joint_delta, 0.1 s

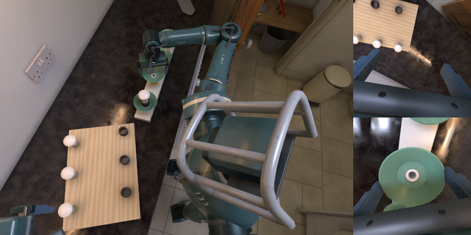R joints 77 121 -77 123 -84 89 -90, 213 -515 119, 0 -2 -100, 100 5 0, 108. L joints 152 5 -135 51 -24 110 -148, 447 102 476, 0 0 -100, 0 100 0, 110. Torso joints 422. Base. Camera 227 49 903, -11 -38 -92, -99 12 7

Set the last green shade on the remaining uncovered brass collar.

R497500491501495489500497 B500500500
